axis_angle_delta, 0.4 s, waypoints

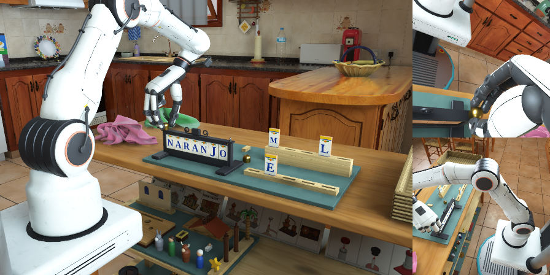R 544 122 128, 0 0 -100, -90 44 0, 17, tips 21 45 176, 34 83 178, 9 84 178, -15 61 79, -31 59 72. Camera -351 -651 425, 79 54 -29, 56 -83 -1

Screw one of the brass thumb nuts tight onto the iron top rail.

position: 0.0 -0.1 0.0; rotation: -0.01 -0.01 1.00 14.0; gripper: 2.5; thumb: 0.0 -0.5 0.0; index: 0.0 0.5 0.0; middle: 0.0 0.5 0.0; ring: 0.0 0.0 0.0; little: 0.1 0.0 0.1
